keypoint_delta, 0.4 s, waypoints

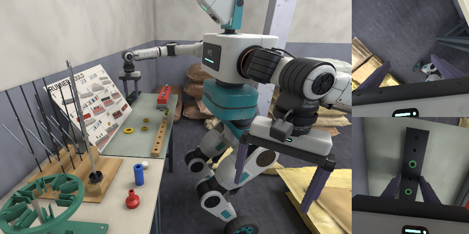R -288 421 1158, 0 100 0, 100 0 -9, 56. L 216 333 301, 0 100 0, -83 0 55, 128. Base. Camera 450, 0 44 90, 100 -1 0

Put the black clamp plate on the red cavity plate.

R627430494511500497490500499 L501501500499499499499499499 B500500500
